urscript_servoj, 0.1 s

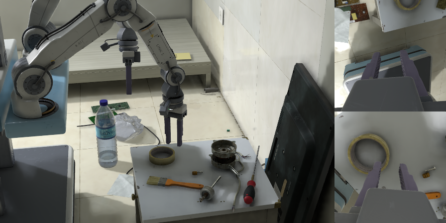R joints -12 49 105 0 26 -43, 704 -99 80, 0 0 -100, 82 -57 0, 30. L joints -10 18 133 32 33 -22, 572 62 206, -5 -29 -96, -6 -96 29, 33. Torso joints 297. Camera 475 -1714 996, 11 89 -44, 99 -14 -2
servoj([-0.2009, 0.8491, 1.8300, -0.0010, 0.4600, -0.7581]) # right
rq_move(158) # right
servoj([-0.1748, 0.3225, 2.3211, 0.5658, 0.5699, -0.3875]) # left
rq_move(149) # left
set_torso([0.297])

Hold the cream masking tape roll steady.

servoj([-0.2052, 0.8458, 1.8508, 0.0029, 0.4470, -0.7416]) # right
servoj([-0.1753, 0.3206, 2.3227, 0.5665, 0.5688, -0.3876]) # left
